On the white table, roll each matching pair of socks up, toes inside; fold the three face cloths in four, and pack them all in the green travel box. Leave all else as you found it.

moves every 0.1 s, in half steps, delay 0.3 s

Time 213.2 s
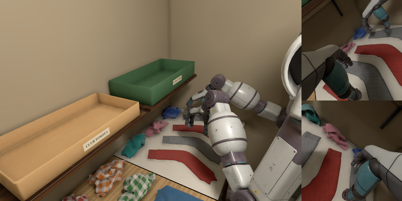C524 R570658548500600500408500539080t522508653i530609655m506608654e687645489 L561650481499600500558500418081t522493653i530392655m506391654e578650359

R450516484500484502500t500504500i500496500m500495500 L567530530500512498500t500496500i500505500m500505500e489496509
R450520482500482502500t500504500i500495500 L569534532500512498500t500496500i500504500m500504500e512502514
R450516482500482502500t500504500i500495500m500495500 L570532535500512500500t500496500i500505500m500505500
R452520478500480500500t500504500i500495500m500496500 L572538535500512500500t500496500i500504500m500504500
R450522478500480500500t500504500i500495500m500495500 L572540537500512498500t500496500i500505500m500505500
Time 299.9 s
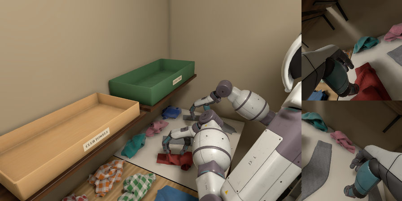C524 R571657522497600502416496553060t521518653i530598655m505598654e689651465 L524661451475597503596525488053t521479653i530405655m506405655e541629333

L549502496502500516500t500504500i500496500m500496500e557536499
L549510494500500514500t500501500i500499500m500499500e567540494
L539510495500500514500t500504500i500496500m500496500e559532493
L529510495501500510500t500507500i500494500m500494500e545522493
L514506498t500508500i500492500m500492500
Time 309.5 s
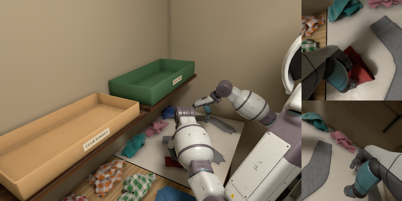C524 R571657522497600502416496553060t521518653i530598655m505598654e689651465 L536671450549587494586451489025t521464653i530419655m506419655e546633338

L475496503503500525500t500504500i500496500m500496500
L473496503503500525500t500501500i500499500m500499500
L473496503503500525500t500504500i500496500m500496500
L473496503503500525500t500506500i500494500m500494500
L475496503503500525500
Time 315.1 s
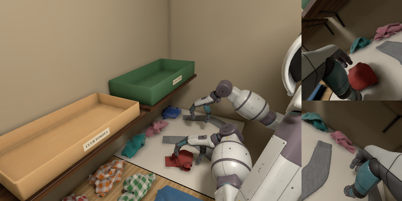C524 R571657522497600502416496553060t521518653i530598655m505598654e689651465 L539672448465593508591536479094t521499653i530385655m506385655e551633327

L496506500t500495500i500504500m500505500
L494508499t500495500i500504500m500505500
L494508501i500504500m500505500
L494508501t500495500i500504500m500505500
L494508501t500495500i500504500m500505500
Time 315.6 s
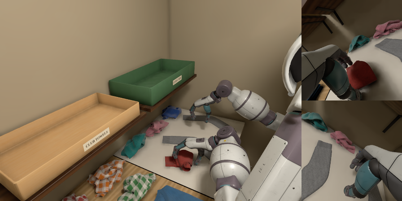C524 R571657521497600502416496553060t521518653i530598655m505598654e689651465 L537675449466594508591535479086t522496653i530389655m506389655e551633326

L494510499t500495500i500504500m500505500
L494510499t500495500i500505500m500505500
Lt500494500i500505500m500504500
L494510501t500494500i500505500m500504500
Lt500494500i500505500m500504500
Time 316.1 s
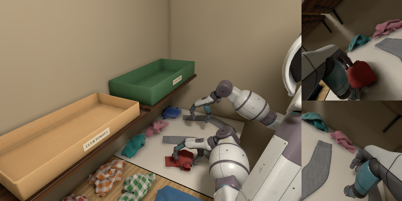C524 R571657521497600502416496553060t521518653i530598655m505598654e689651465 L537675449467594508591534478075t521491653i530395655m506397655e551633326

L494510501t500495501i500505500m500505500
Lt500495501i500505500
L494508499499500506500t500495501i500505500m500504500
L494510499t500496500i500504500m500504500
Lt500496500i500505500m500505500
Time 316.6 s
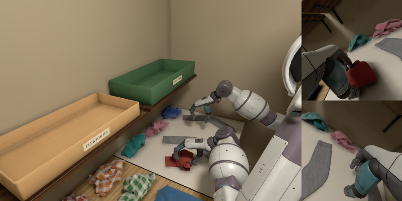C524 R571657521497600502416496553060t521518653i530598655m505598654e689651465 L536676449467594508591534478061t521485653i530403655m506403655e551633327

Lt500496500
Lt500496500i500505500m500504500
L496508500t500495500m500504500
Lt500494500i500505500m500505500
L496506500m500504500
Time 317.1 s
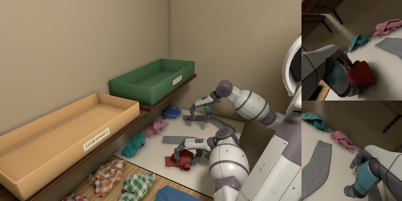C524 R571657521497600502416496553060t521518653i530598655m505598654e689651465 L536676449465593508591536478049t521479653i530410655m506409655e551633327

L496506500t500496500
L496504500502500502500t500496500
L498504500t500499500i500502500
Lt500496499i500504499m500502499
Lt500493499i500507499m500504499
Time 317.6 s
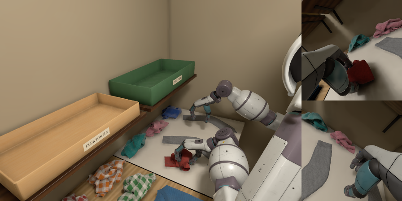C524 R571657522497600502416496553060t521518653i530598655m505598654e689651465 L535677449465593508591536478037t521472653i530415655m506415655e551633326

Lt501491499i500507499m500505499
Li500505499
Li500503499m500503500
Lt500495499i500504499m500503500
Lt500496499
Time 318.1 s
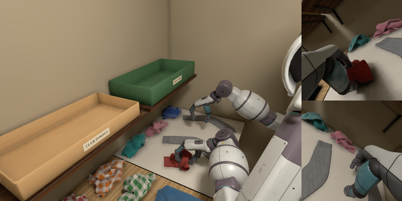C524 R571657522497600502416496553060t521518653i530598655m505598654e689651465 L535677449464593509590537479025t522465652i530421654m506419654e551633326

Lt500495499i500504500m500503500
L498500502
Lt500496499i500504499m500503499
Lt500495499i500504499m500503499
Li500504499
hold
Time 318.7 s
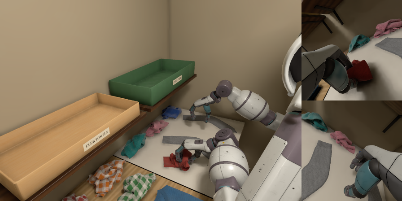C524 R571657522497600502416496553060t521518653i530598655m505598654e689651465 L535677450464593509590537479017t522461652i530425654m506423654e551633326

Lm500502500
Li500504499
hold
Lm500502499
hold
Lt500496500i500503500m500502500
Lt500497500i500502500
hold
Lt500496499i500503499m500503499
L498500500498498496500t501493499i500505499m500504499
L498496500497498490500i500506499e491496505
L498490500494498481500t501493498
L496488500493496473500t500492498i500506498m500504499
L496488500494496469500i500506498
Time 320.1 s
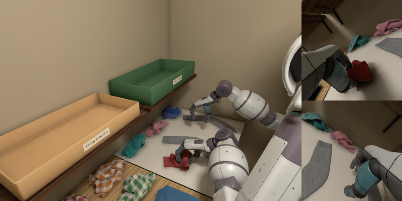C524 R571657521497600502416496553060t521518653i530598655m505598654e689651465 L535677449466594508591535479014t522461653i530427654m506426654e550633327

L498488500494496469500
L498488500494498469500
L498488502494498469500t501491498e484494512
L496490502494498469500e482494512
L496490500494498469500
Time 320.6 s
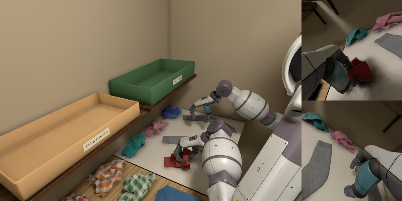C524 R571657522497600502416496553060t521518653i530598655m505598654e689651465 L535674449488599502597512480013t522461653i530428654m506427654e548632329

L498494498494498469500m500503499
L498492500494496469500
L498494500494496469500
L498496500494498469500
L496498500496498469500
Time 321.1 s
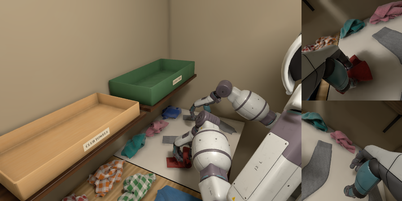C524 R571657522497600502416496553060t521518653i530598655m505598654e689651465 L536672449515599497597485482012t522460653i530428654m506427654e545632332

L496500500496498469500
L498500500496496469500
L498502500496498469500
L498504500496498469500e492498515
L496504500496500469500i500506499
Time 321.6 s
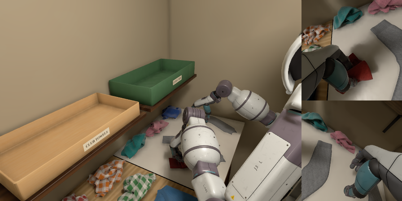C524 R571657522497600502416496553060t521518653i530598655m505598654e689651465 L537671448541591493590459486012t522460653i530428654m506428654e545632335

L496502500495500473500
L498502500496500479500e487492509
L498500500497500488500t501490498m500503499
hold
Lm500504499
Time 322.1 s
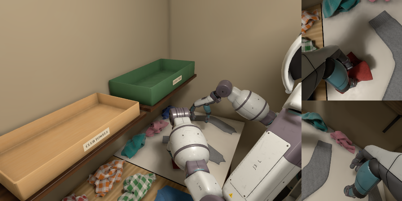C524 R571657522497600502416496553060t521518653i530598655m505598654e689651465 L537671448562578490577437489012t522461653i530429655m506428654e543632338

Li499506498
Lt501489497
hold
Lm501504499
Li500507498
hold
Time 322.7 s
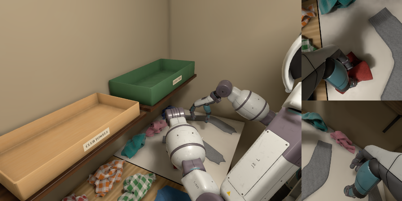C524 R571657522497600502416496553060t521518653i530598655m505598654e689651465 L537671448565575490575434489011t522461653i530429655m506429654e542631339

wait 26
L500500500500500502500
L500500500502500504500t500490497i500505498m500502499
L500500500501500506500t500494499i500500499m500499500
L498500500503500508500t500497500i500497500m500497500
L498498500503500510500t500501500i500493500m500494500
L496498500503500512500t500498500i500497500m500497500
L496498502503502512500t500501499i500495499m500495499
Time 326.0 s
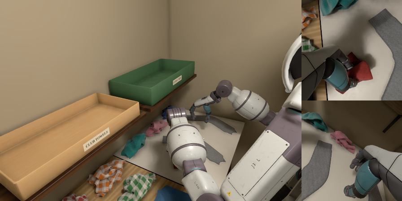C524 R571657522497600502416496553060t521518653i530598655m505598654e689651465 L537671448562578491577438488014t522461654i530427655m506427655e542631338

L494498501502502514500t500499499i500498500m500498500
L492496501502500514500t500503499i500495500m500495500
L492496501502500514500m500499500
L492498501502500514500t499506500i500495500m500496500
L490498503502500516500t500503500i500499500m500499500
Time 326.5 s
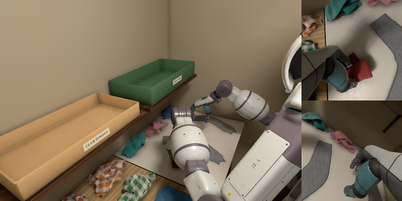C524 R571657522497600502416496553060t521518653i530598655m505598654e689651465 L535671449552585492584447487021t522462653i530420655m506420655e542630336

L484496502502500518500t500505500i500497500m500496500
L479494504504500521500t500502500i499500500m500498500
L477494503504500521500t500505500i500496500m500495500
L475496503504500521500t500501500i500499500m500499500
L473496505503500523500t500504500i500496500m500496500e487490494
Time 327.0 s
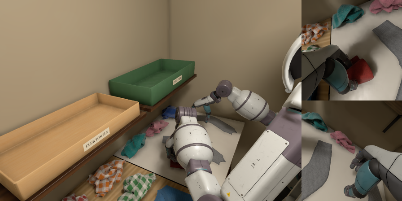C524 R571657522497600502416496553060t521518653i530598655m505598654e689651465 L531670449539592494591461486032t521468653i530416655m506416655e541629335

L475498505503500523500t500505500i500495500m500495500
L475498505504500521500
L475498503504500521500
L475498503504500521500
L477500503504500521500
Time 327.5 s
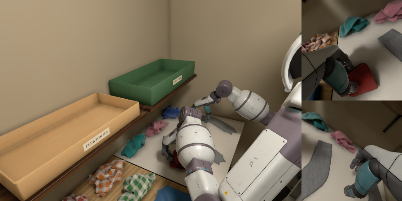C524 R571657522497600502416496553060t521518653i530598655m505598654e689651465 L524670450522598497596478485044t521474653i530410655m506410655e539627333

L477500503503500523500
L477502503503500523500
L479502504505500525500
L481502504505500525500
L483502504503500523500
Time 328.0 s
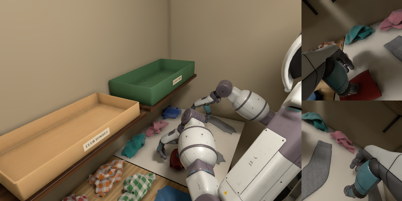C524 R571657522497600502416496553060t521518653i530598655m505598654e689651465 L517669451503600500599497484046t521475653i530409655m506409655e538627332

L488502503504500519500
hold
L498502500
Lt501499501
hold
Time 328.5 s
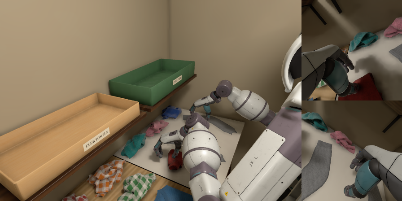C524 R571657522497600502416496553060t521518653i530598655m505598654e689651465 L513670452486599503598514484046t521475653i530409655m506409655e539627331

L500500500
Lt501499500
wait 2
Lt500500499
Lt500501499
L498494500500500502500t500502499i500499500m500499500
L498486502t500502500
L498474504500502502500t500505500i500497500m500497500e487492507
L498470504500502504500t500502501i500498500m500498500e485490506
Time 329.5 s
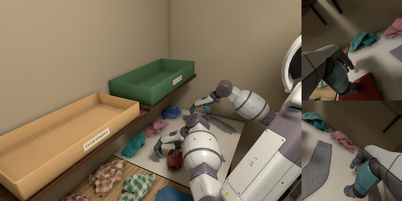C524 R571657522497600502416496553060t521518653i530598655m505598654e689651465 L513670452486599503598514484046t522475653i530409655m506409655e539627331

L498468502t500504500i500495500m500495500
L502474500500502504500t500501500i500499500m500499500
L508474499499504506500t500504500i500496500m500496500
L516478500499504506500t500501500i500499500m500499500
L524480499501504506500t500504500i500496500m500496500
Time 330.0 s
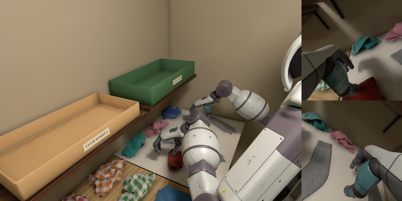C524 R571657522497600502416496553060t521518653i530598655m505598654e689651465 L512663453484599503597517483054t521479653i530405655m506405655e537625332

L532482500501506508500t500501500i500499500m500499500
L539488497501506508500t500504500i500496500m500496500
L539492497501506506500t500501500i500499500m500499500e505502495
L537498496502504504500t500504500i500496500m500496500e505502495
L535500496502504504500t500501500i500499500m500499500
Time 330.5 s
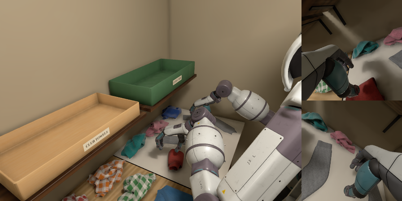C524 R571657522497600502416496553060t521518653i530598655m505598654e689651465 L517658453478597504595523479060t521482653i530402655m506401655e538626331

L535504494502504504500t500504500i500496500m500496500
L535506492t500501500i500499500m500499500
L529504493500502502500t500504500i500496500m500496500
L523504497t500507500i500494500m500494500
L512504497500502500500t500509500i500492500m500492500
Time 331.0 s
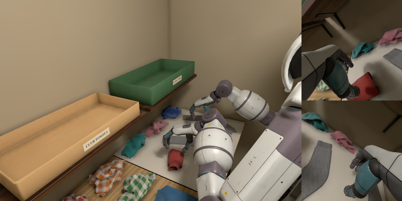C524 R571657522497600502416496553060t521518653i530598655m505598654e689651465 L526658451474596506593527476068t521486653i530398655m506397655e540627329

hold
hold
hold
hold
L494502501500500498500t500501500i500498500m500498500
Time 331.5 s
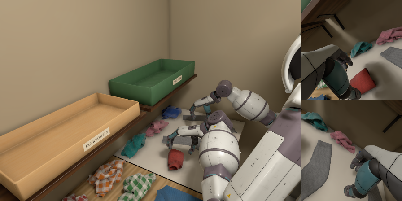C524 R571657522497600502416496553060t521518653i530598655m505598654e689651465 L530658451473596507593528475085t521495653i530390655m506389655e541628328

L490504503498498496500
L484508502497496492500t500504500i500496500m500496500
L479512504497496488500t501502500i500499500m500499500
L479518504497498488500t501504500i500496500m500496500
L482522502497498488500t500502500i500498500m500498500e492494501
L486526500497498488500t500505500i500495500m500495500e494496501
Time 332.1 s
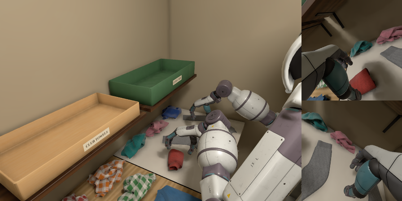C524 R571657522497600502416496553060t521518653i530598655m505598654e689651465 L528660451477597505594523476091t521498653i530387655m506386655e541628329

L488528501498498486500t500505500i500495500m500495500e496498502
L492538501496500485500e502502500
L494542503498500486500t500501500i500499500m500499500e504502500
L496548502497500488500e506502499
L498550502499500490500t500498500
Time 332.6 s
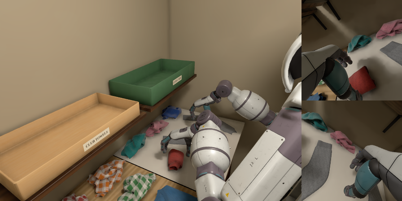C524 R571657521497600502416497553060t521518653i530598655m505598654e689651465 L525666451489599503597512477103t521504653i530380655m505381655e540627330

L498542500499500494500t500499500i500499500m500499500
L500530500t500495501i499502500m500501500
L500514500t500499500i499500500
Li500499500m500499500
Lt500497500i500501500m500501500
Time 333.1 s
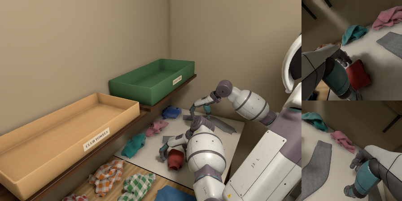C524 R571657522497600502416496553060t521518653i530598655m505598654e689651465 L524677452497600500597503477103t521503653i530380655m505380655e542628329

L500500500t500500499i500501500
Lt500497500i500504500m500504500
Li500504500m500504500
Lm500504500
Lt500496500i500499500m500500499
Lt500493500i500502500m500501499
Lt500499500m500502500
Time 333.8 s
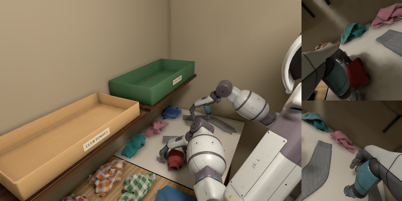C524 R571657522497600502416496553060t521518653i530598655m505598654e689651465 L524678452497600501597503477094t522499653i530385655m506385655e542628329

Lt499500500i500503500m500504501
Lt500499500i500499500m500501500
Lt500494500i500501500m500501500
Lt500498500i500502500m500502500
Li500503500m500504500
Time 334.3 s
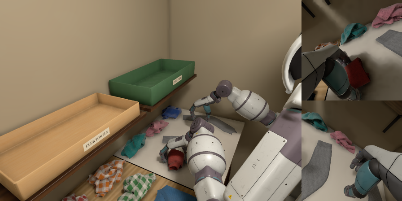C524 R571657522497600502416496553060t521518653i530598655m505598654e689651465 L524678452497600501597503477088t521495653i530386655m506387655e542628329

Li500504500
Lt500498500i500499500m501500500
Lt500494500i500501500m500501500
Lt500498500i500501500m500503500
Li500503500
Li500504500
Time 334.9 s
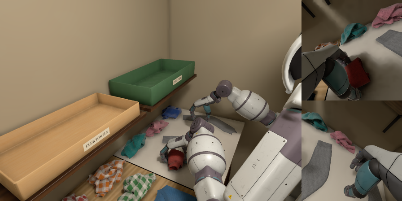C524 R571657522497600502416496553060t521518653i530598655m505598654e689651465 L524678452497600501597503477082t521492653i530389655m506390654e542628329

Lt500499500i500499500
Lt500495500i500501500m500501500
Lt500492500i500502500m500502500
hold
Lt500494500i500504500m500503500
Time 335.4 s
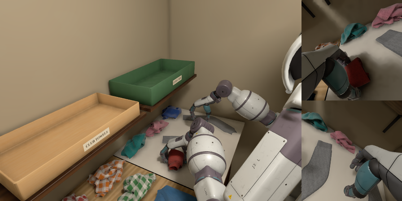C524 R571657522497600502416496553060t521518653i530598655m505598654e689651465 L524678452497600501597503477076t521489653i529391655m506393654e542628329

Lt500495500i500504500m500504500
Li500504500m500504500
Lt500496500i500504500m500504500
Lt500496499i500504499m500504499
Lt500495499i500504499m500504499
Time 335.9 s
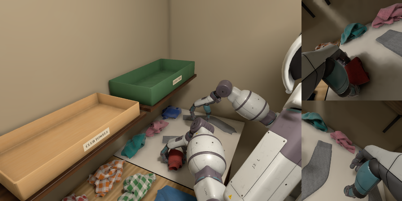C524 R571657522497600502416496553060t521518653i530598655m505598654e689651465 L524678452497600501597503477063t521480653i529397655m506398655e542628329

Li500504500m500504500
Lt500496500i500503500m500504500
Lt500496500i500503500m500504500
Lt500496500i500503500
Lt500496500i500504500m500503500
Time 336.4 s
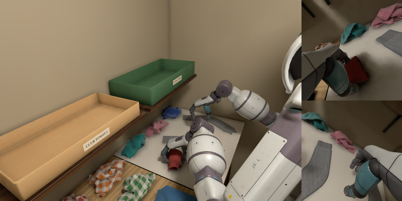C524 R571657522497600502416496553060t521518653i530598655m505598654e689651465 L524678452497600501597503477052t522475653i529402654m506403654e542628329

Lt500496500m500503500
Li500503500m500504500
Lt500496499i500503500m500504500
Lt500496499i500504500
Lt500496499m500503500
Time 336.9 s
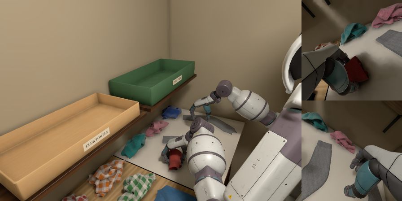C524 R571657522497600502416496553060t521518653i530598655m505598654e689651465 L524678452497600501597503477043t522471653i529406654m506408654e542628329

Lt500497500i500503500m500503500
Lt500497500
Lt500497500i500502500m500503500
Lt500496500i501503500
Lm500503500
Lt500496499i500503499
Lt500496499i500503499m500503499
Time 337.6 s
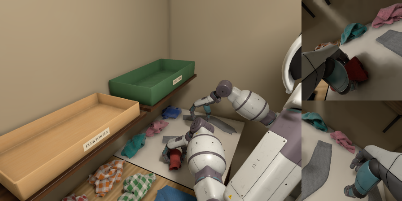C524 R571657522497600502416496553060t521518653i530598655m505598654e689651465 L524678452497600501597503477033t522466653i530412654m506413654e542628329

Lm500503499
Li500502500
L502492500
L502480500500502502500
L504462500502506504500
L506450501502508504500t500497500e482486496
L510444501502512504500i500501500m500502500e478482495
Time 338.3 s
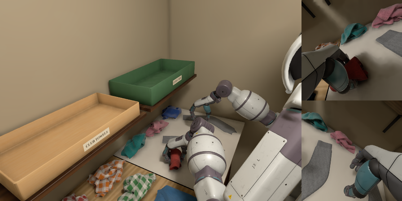C524 R571657522497600502416496553060t521518653i530598655m505598654e689651465 L524677452497600501597503477028t522463652i530415654m506416654e542628329

L512442503502516504500e476480495
L515444506502522504500i500502500e477478491
L517444508501526506500t500497500m500502500e473474489
L515454508502526504500i500502500m500502500
L513466508502522502500i500502500
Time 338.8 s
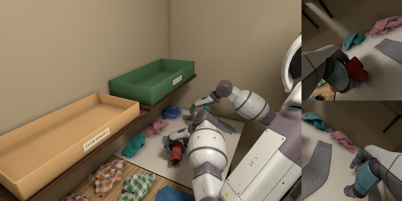C524 R571657522497600502416496553060t521518653i530598655m505598654e689651465 L527663453493600503593508465026t522462652i530415654m506417654e537624328

L507480505500514500500t500496499i500503500m500503500
hold
L500498500500502500500m500503499
L500502500t500496499i500503499m500503499
hold
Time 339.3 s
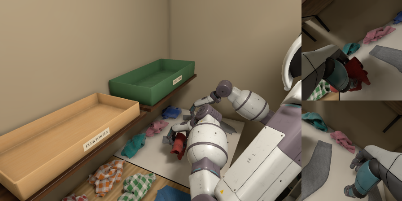C524 R571657521497600502416496553060t521518653i530598655m505598654e689651465 L529655454491599505587510451023t522461652i530417654m506418654e533620326

hold
hold
hold
hold
hold
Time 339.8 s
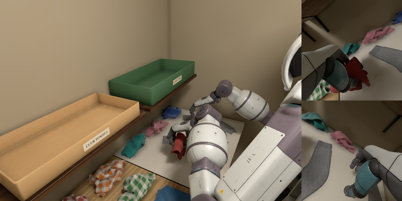C524 R571657522497600502416496553060t521518653i530598655m505598654e689651465 L529656454491599505587510451021t523460652i530419654m506419654e533620326

hold
hold
hold
hold
hold
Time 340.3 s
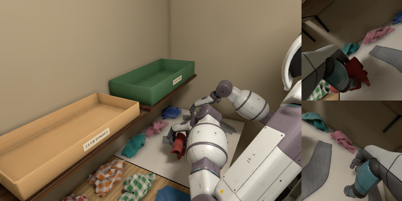C524 R571657522497600502416496553060t521518653i530598655m505598654e689651465 L529656454491599505587510451021t523460652i530419654m506419654e533620326

hold
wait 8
L505486505502508502500
L511472509502518502500
L516452514504528502500
L518442518505534505500
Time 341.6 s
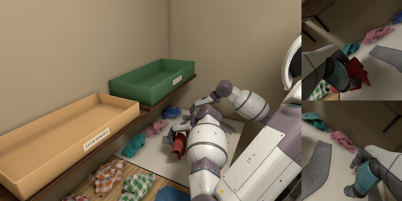C524 R571657522497600502416496553060t521518653i530598655m505598654e689651465 L529656454491599505587510451021t523460652i530419654m506419654e533620325

L520432520505536505500e463460492
L520430520504536502500
L518426520504532502500
L518424520504530502500
L518422522502526500500
